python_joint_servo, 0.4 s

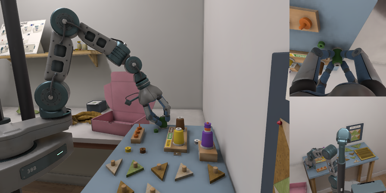R joints -71 32 9 123 8 23 -33, 471 389 41, 41 16 -90, 32 89 31, 31, tips 0 -26 158, 24 0 158, 0 24 158, -27 0 158. Torso joints 522. Base. Camera 715 -367 301, -38 90 -20, 92 38 -5
arm.servo_j([-1.235, 0.551, 0.151, 2.141, 0.143, 0.407, -0.575])
arm.gripper.move(0.031)
arm.move_thumb(0.000, -0.026, 0.158)
arm.move_index(0.024, 0.000, 0.158)
arm.move_middle(0.000, 0.024, 0.158)
arm.move_ring(-0.027, 0.000, 0.158)
torso.move(0.522)
base.move(0.000, 0.000, 0.000)

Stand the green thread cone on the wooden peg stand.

arm.servo_j([-1.226, 0.546, 0.105, 2.115, 0.146, 0.479, -0.588])
arm.gripper.move(0.013)
arm.move_thumb(0.000, -0.016, 0.154)
arm.move_index(0.010, 0.000, 0.152)
arm.move_middle(0.000, 0.012, 0.152)
arm.move_ring(-0.012, 0.000, 0.152)
